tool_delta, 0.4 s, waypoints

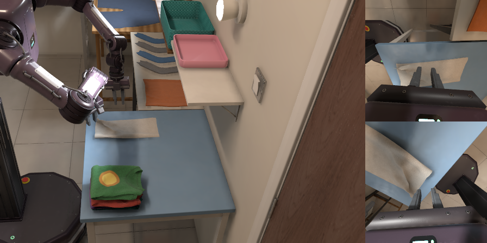R -308 1126 1340, -1 99 16, -68 11 -72, 25. L -202 1111 1480, 10 97 -21, 99 -9 6, 24. Base. Camera 1203, 6 63 77, 100 -9 0

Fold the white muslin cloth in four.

R519516496504497537500 L493472500501499495503 B500500500
